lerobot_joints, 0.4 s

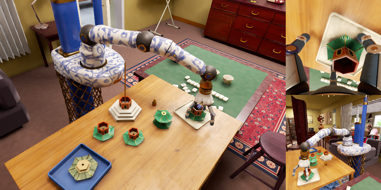R joints -13 76 19 39 -27 61 -135, 707 202 31, 15 -5 -99, -95 26 -16, 131, tips 0 -73 146, 64 37 147, -63 36 146. Torso joints 583. Base. Camera 930 -557 757, -49 59 -64, 73 68 5
{"j1.pos": -13.2, "j2.pos": 75.8, "j3.pos": 19.0, "j4.pos": 38.8, "j5.pos": -27.0, "j6.pos": 60.9, "j7.pos": -135.5, "grip.pos": 92, "thumb_x.pos": 0.0, "thumb_y.pos": -73.4, "thumb_z.pos": 146.4, "index_x.pos": 63.9, "index_y.pos": 37.1, "index_z.pos": 146.6, "middle_x.pos": -63.0, "middle_y.pos": 36.4, "middle_z.pos": 146.5, "t1.pos": 582.6, "forward.pos": 0.0, "left.pos": 0.0, "turn_left.pos": 0.0}

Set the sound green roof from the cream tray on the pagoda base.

{"j1.pos": -13.3, "j2.pos": 76.8, "j3.pos": 18.9, "j4.pos": 38.0, "j5.pos": -27.1, "j6.pos": 60.6, "j7.pos": -135.6, "grip.pos": 74, "thumb_x.pos": 0.0, "thumb_y.pos": -59.7, "thumb_z.pos": 146.4, "index_x.pos": 52.6, "index_y.pos": 30.3, "index_z.pos": 146.5, "middle_x.pos": -50.9, "middle_y.pos": 29.2, "middle_z.pos": 146.3, "t1.pos": 582.5, "forward.pos": 0.0, "left.pos": 0.0, "turn_left.pos": 0.0}
